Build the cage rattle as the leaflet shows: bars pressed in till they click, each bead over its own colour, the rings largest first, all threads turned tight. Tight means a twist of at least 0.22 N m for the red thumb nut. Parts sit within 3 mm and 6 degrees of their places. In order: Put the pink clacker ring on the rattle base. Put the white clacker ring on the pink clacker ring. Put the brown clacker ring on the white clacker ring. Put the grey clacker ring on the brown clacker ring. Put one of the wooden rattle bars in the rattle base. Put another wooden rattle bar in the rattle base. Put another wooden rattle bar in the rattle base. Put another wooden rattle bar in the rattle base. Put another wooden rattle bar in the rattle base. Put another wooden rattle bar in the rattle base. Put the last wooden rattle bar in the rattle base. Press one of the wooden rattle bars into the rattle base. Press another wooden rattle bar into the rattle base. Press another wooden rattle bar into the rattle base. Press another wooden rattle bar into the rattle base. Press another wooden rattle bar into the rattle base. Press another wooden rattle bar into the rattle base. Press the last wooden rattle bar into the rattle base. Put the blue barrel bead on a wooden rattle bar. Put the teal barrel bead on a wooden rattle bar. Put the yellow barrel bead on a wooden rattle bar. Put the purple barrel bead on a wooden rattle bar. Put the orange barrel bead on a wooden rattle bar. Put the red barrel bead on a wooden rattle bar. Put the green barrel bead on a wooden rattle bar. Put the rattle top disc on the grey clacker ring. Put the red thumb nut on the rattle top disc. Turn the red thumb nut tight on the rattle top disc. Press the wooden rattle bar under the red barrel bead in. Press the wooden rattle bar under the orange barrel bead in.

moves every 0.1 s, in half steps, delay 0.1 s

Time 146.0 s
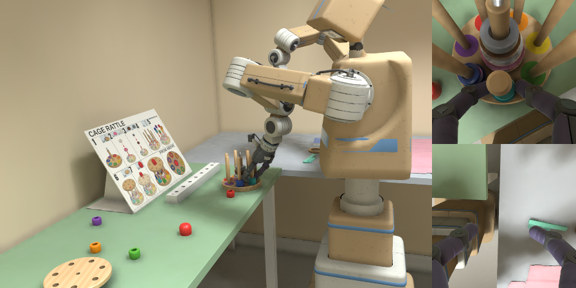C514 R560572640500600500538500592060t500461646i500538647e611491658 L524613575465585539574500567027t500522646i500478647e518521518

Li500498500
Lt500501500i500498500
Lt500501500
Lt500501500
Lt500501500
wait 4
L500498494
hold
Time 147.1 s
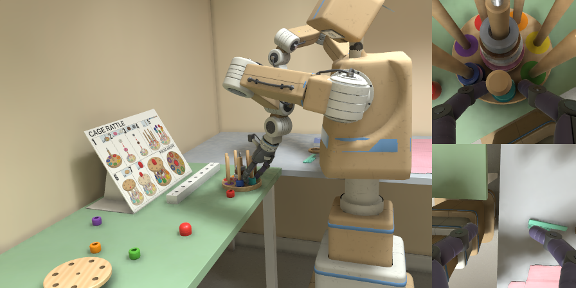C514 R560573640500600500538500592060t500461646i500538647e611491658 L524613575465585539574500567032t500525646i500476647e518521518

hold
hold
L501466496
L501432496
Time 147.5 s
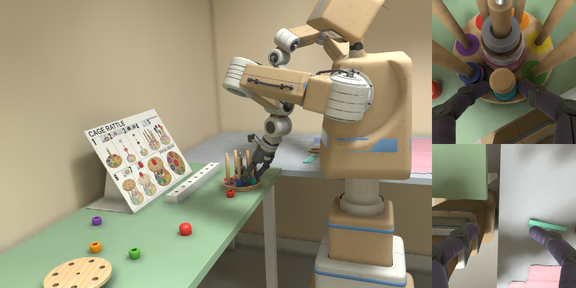C514 R560573640500600500538500592060t500461646i500538647e611491658 L524613574465585539574500567032t500525646i500476647e517519517

L501412499
L501408499e510430479
L500406497
L499406493
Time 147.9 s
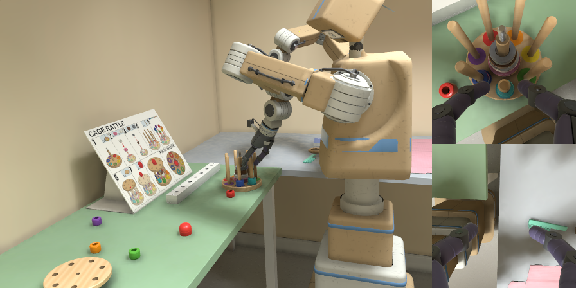C514 R560573640500600500538500592060t500461646i500538647e611491658 L524595574465585540574500567032t500525646i500476647e519505513

L488416476
L477428456
L466444433500496500500
L459458420499492499500
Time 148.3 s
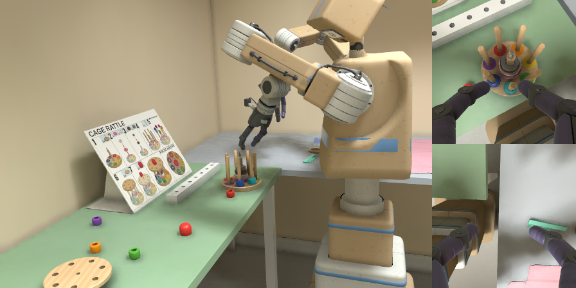C514 R560573640500600500538501592060t500461646i500538647e611491658 L520579568465585540574499567032t500525646i500476647e517495500

L450468406499484499500e490462412
L445476395497476500500e494464408
L444484387497476500500e489484402
L441490387497478497500e483504394
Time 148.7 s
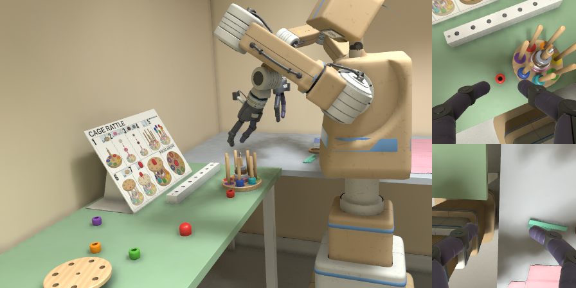C514 R561573640500600500538501592060t500461646i500538647e611491658 L510573548460585535565500576032t500525646i500476647e514489480

L438494385497478497500e485514387
L438498385499478499500e495520385
L441500385497480500500e510514387
L442498386497482500500e517520389
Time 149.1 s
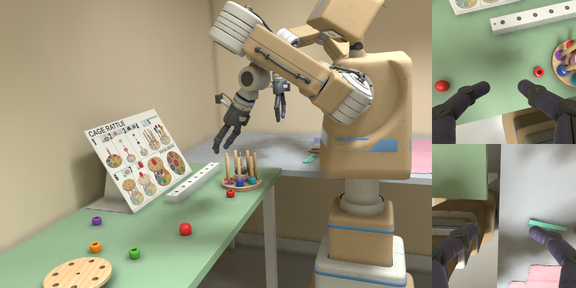C514 R560573640500600500538500592060t500461646i500538647e611491658 L496572524457586528553499585032t500525646i500476647e513492455

L442498386499482499500e520534389
L442500389499482499500
L450500406497484500500
L464498432497488500500
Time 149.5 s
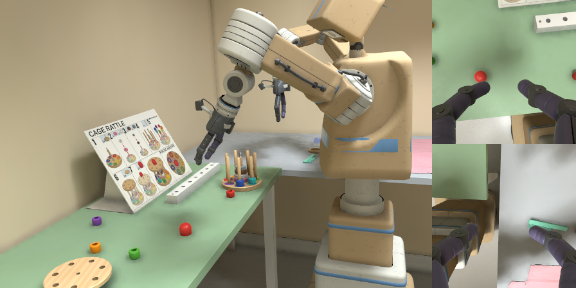C514 R560572640500600500538500592060t500461646i500538647e611491658 L484572501455587522542499591032t500525646i500476647e518500433

L479498462
R503498500 L495498486499496501500
hold
hold
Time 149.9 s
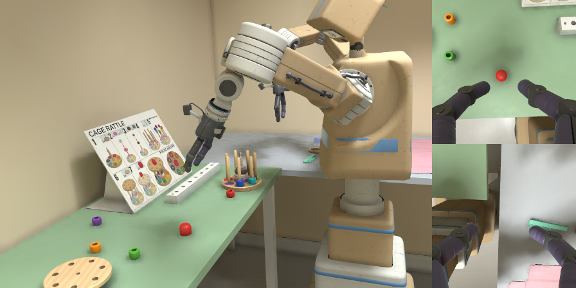C514 R560572640500600500538500592060t500461646i500538647e611491658 L480573494454587519538500592032t500525646i500476647e519503429

hold
hold
L501496501
L503496503
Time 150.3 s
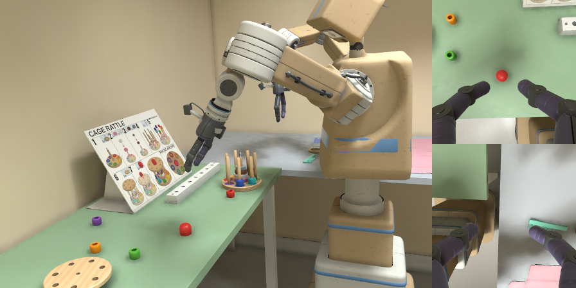C514 R560572640500600500538500592060t500461646i500538647e611491658 L480572494454587519538500592032t500525646i500476647e519503430

hold
hold
hold
B503498500
B511494500
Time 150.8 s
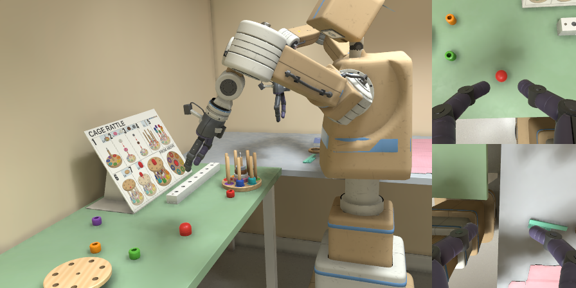C514 R560572640500600500538500592060t500461646i500538647e611491659 L480572495454587519538500592032t500525646i500476647e519502431

B522488500
B530483500
B533482501
B531483501
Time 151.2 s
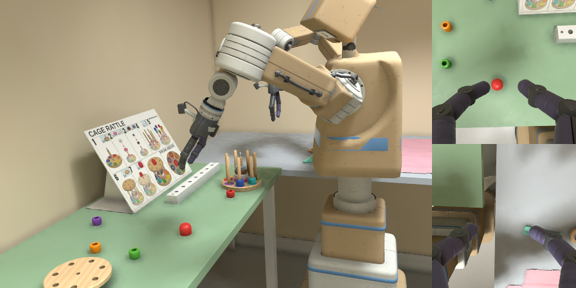C514 R553573649500600500538500592060t500461646i500538647e602491668 L473573503454587519538500592032t500525646i500476647e511502441

B523487500
B512493500
hold
hold
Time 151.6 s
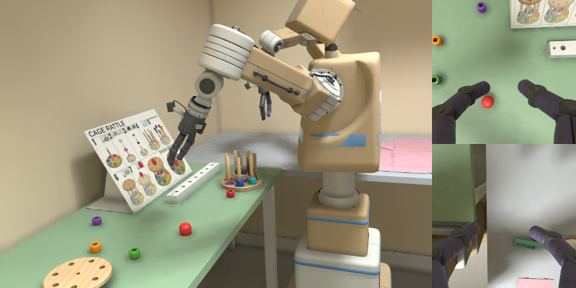C514 R548573656500600500538501592060t500461646i500538647e599491674 L468572511454587519538500593032t500525646i500476647e507502445

hold
hold
hold
hold
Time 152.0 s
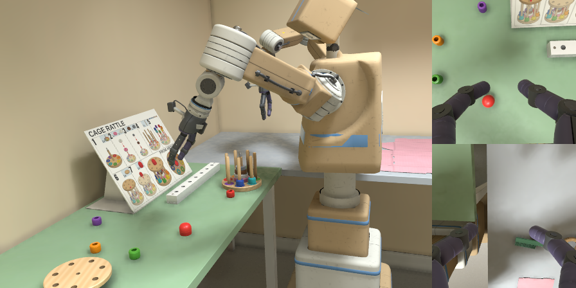C514 R548572656500600500538500592060t500461646i500538647e598491674 L468572510454587519538500593032t500525646i500476647e507502446

hold
hold
hold
hold
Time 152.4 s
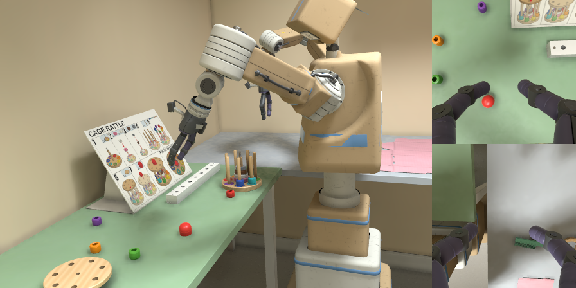C514 R548572656500600500538500592060t500461646i500538647e598491674 L468572510454587519538500593032t500525646i500476647e507502446

R476510495500494506500t500505500i500495500
R446522494500486511500
R417534489500478517500t500505500i500495500
R397542489501472521500t500505500i500495500
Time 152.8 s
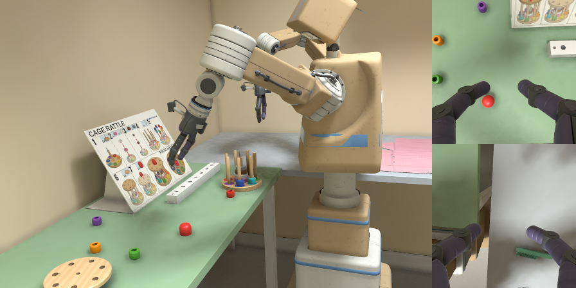C514 R538577655493600499530503595051t500466646i500534647e592493673 L468572510454587519538500593032t500525646i500476647e507502446

R386548486501470524500t500501500i500498500e428542495
R383550486500470525500t500505499i500493499
R384550487500470525500t500501500i500499500
R386548489500470525500t500505499i500494499
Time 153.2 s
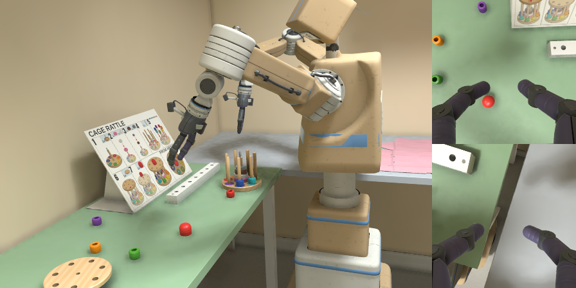C514 R513587652479598496508506599042t500470646i500529646e578502671 L468572510454587519538500593032t500525646i500476647e507502446

R381548487501470527500t500501500i500500501
R381550487501470527500i500501500
R384550487500470525500
R386548489500470525500t500499500i500501500
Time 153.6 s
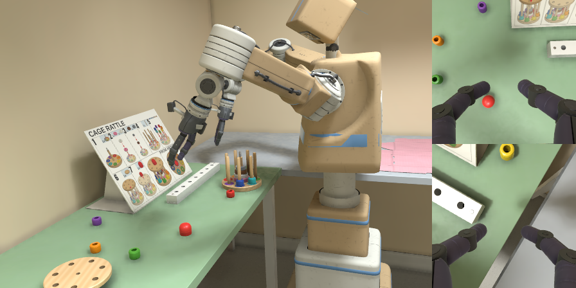C514 R488598649465593490486506599041t500471646i500529646e564512666 L468572510454587519538500593032t500525646i500476647e507502446

R386548489501470527500
R388546489501470527500
R405540489500476523500
R428530492501482518500
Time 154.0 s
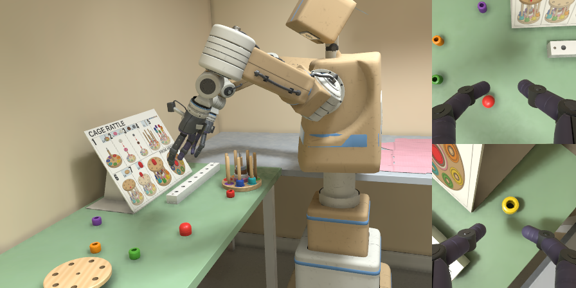C514 R465608646455587481466503594042t500471646i500529647e552527655 L468572510454587519538500593032t500525646i500476647e507502445

R459514495501490513500
hold
hold
hold
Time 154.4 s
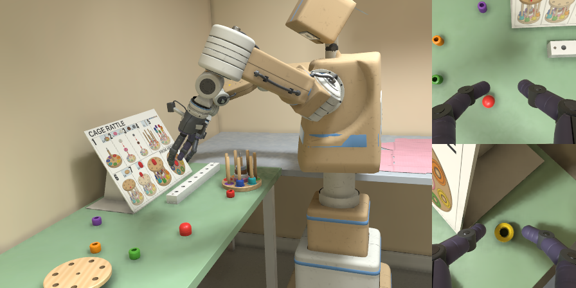C514 R460610646451585480462500592042t500470646i500529647e549532650 L468572510454587519538500593032t500525646i500476647e507502445

hold
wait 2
R506496500
hold
hold
